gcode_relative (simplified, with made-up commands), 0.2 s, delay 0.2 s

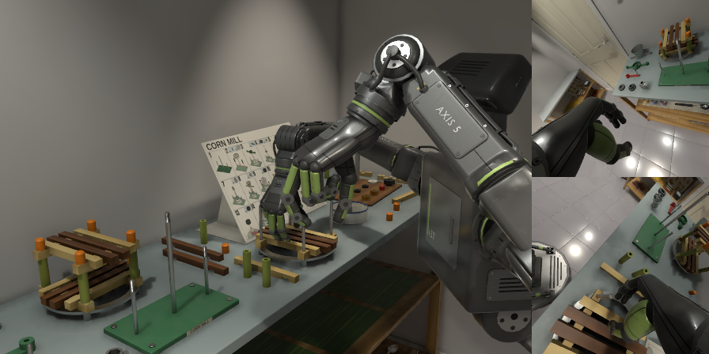R 378 -243 85, -23 -26 -94, 62 70 -35, 38, tips 15 20 125, 24 74 126, 7 74 125, -10 41 66, -21 39 60. L 386 288 308, -1 1 -100, -100 -10 1, 33, tips 15 -23 125, 24 -71 125, 6 -71 125, -10 -40 66, -22 -39 59. Base. Camera 493 958 545, -5 -96 -26, -100 5 -2

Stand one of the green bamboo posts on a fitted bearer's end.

T1 G91 G1 X37.5 Y25.8 Z9.0 A5.2 B-5.1 C-3.2 S42.0
T2 G91 G1 X0.0 Y0.0 Z0.0 A0.0 B0.0 C0.0 S33.0
